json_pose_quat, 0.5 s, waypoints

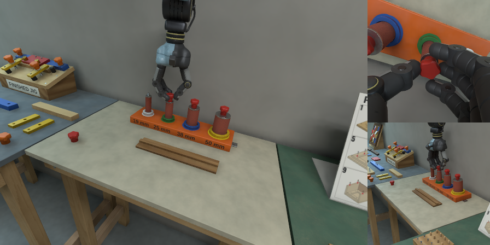R 686 -290 139, 0 0 -100, -4 100 0, 22, tips 0 -22 175, 30 9 174, 0 23 179, -30 7 173. Camera 49 -370 384, 87 2 -49, 9 -99 12
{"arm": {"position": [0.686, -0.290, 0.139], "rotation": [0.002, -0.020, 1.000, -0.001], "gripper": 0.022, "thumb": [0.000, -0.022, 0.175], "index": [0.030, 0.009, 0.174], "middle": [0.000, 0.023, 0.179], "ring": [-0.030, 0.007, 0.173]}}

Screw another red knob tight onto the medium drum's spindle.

{"arm": {"position": [0.685, -0.286, 0.141], "rotation": [0.002, 0.415, 0.910, -0.002], "gripper": 0.008, "thumb": [0.000, 0.003, 0.165], "middle": [0.000, 0.003, 0.172], "ring": [-0.030, 0.006, 0.174]}}
